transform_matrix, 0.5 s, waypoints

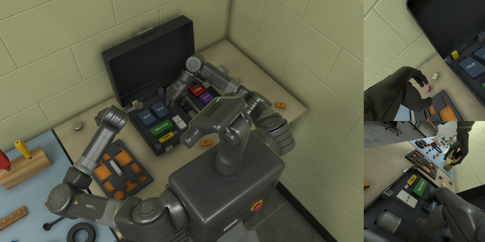R 484 -187 80, 0 0 -100, 0 100 0, 35, tips 15 22 124, 24 72 126, 6 72 125, -10 40 66, -21 39 59. L 503 113 153, 0 0 -100, -100 0 0, 34, tips 15 -22 124, 24 -71 125, 6 -71 125, -10 -40 66, -21 -39 59. Base. Camera -258 329 1268, 46 -33 -82, -59 -81 0
right matrix: -1.000 -0.005 -0.003 0.484 -0.005 1.000 -0.001 -0.187 0.003 -0.001 -1.000 0.080; gripper: 0.035; thumb: 0.015 0.022 0.124; index: 0.024 0.072 0.126; middle: 0.006 0.072 0.125; ring: -0.010 0.040 0.066; little: -0.021 0.039 0.059
left matrix: 0.004 -1.000 0.004 0.503 -1.000 -0.004 -0.002 0.113 0.002 -0.004 -1.000 0.153; gripper: 0.034; thumb: 0.015 -0.022 0.124; index: 0.024 -0.071 0.125; middle: 0.006 -0.071 0.125; ring: -0.010 -0.040 0.066; little: -0.021 -0.039 0.059
base: 0.000 0.000 0.000

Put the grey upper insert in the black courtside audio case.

right matrix: -0.999 -0.034 -0.006 0.444 -0.034 0.999 -0.006 -0.009 0.006 -0.006 -1.000 0.081; gripper: 0.036; index: 0.024 0.072 0.125; little: -0.021 0.039 0.060
left matrix: 0.004 -1.000 0.004 0.504 -1.000 -0.004 -0.002 0.282 0.002 -0.003 -1.000 0.152; gripper: 0.035; thumb: 0.015 -0.021 0.124; index: 0.023 -0.071 0.125; ring: -0.010 -0.041 0.066; little: -0.021 -0.039 0.060
